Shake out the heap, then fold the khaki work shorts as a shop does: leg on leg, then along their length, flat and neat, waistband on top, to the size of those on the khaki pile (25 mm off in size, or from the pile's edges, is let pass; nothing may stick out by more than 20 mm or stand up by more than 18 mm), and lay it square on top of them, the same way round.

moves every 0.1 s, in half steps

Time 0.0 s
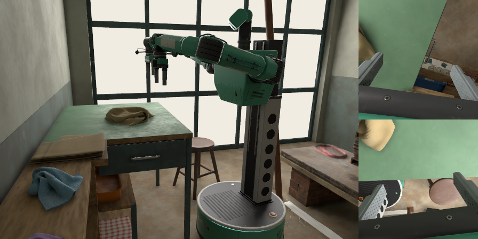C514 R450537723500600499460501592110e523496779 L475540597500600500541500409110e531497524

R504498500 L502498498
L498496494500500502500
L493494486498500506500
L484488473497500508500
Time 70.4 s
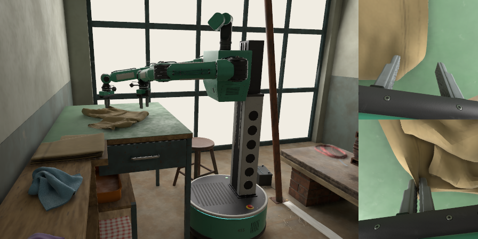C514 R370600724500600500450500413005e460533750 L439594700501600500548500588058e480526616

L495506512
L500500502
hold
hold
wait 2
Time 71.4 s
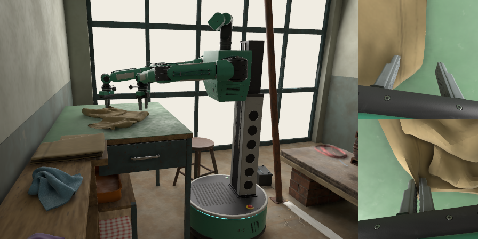C514 R370600724500600500450500413005e459533750 L437598702500600500545500589058e480528620

L490534503500492502500
L496530500
L502524500
L502516500
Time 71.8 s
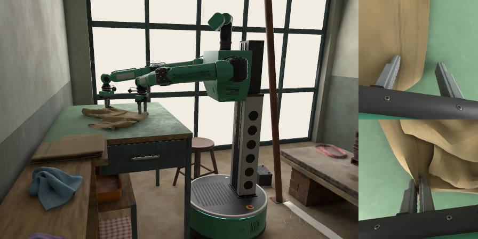C514 R370600724500600500450500413005e459533750 L436605702500600500542500591058e481532623

L502510500
L502504498
hold
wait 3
L502502498500500500488
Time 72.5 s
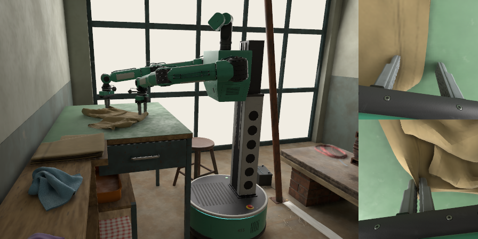C514 R370600724500600500450500413005e459533750 L436605703500600500542500591058e481533623

hold
hold
hold
L504500500502500500488
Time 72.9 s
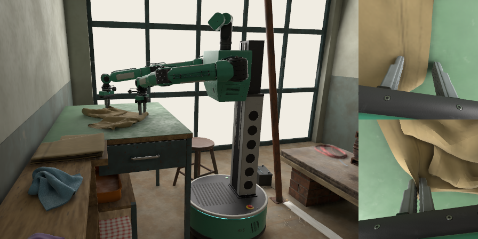C514 R370600724500600500450500413005e459533750 L436606702499600499542501591046e481532623

hold
hold
L504502498500500498488
hold
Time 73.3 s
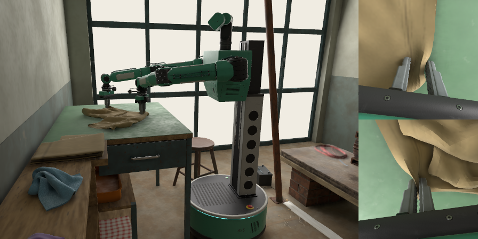C514 R370600724500600500450500413005e459533750 L436605702500600499542501591023e481533623

hold
L504502500502500500490
L504500500502500500490
L504502498500500500497
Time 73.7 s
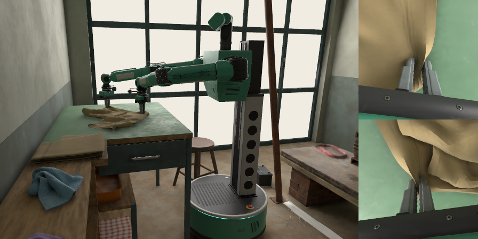C514 R370600724500600500450500413005e459533750 L436605702499600500542500591014e481533623

hold
hold
L504502498502500498494
L504502498502500498494
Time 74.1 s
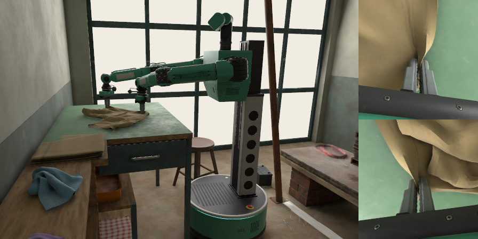C514 R370600724500600500450500413005e459533750 L436605702500600500542500591005e481533623

hold
hold
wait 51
R506490498500504500500 L504492494498506500500
R508480499500506500500 L505480488498510500500
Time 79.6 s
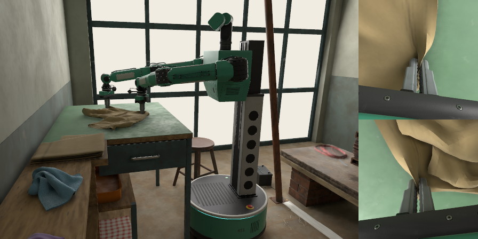C514 R370599724500600500449500414005e460533750 L436605702500600500543500590005e481532622

R510464499500508500500 L505460478500512500500
R514454497500508500500 L506442470500512500500
R516444497500508500500 L506430464500512500500
R518440497500506500500e503468516 L507426460500512500500
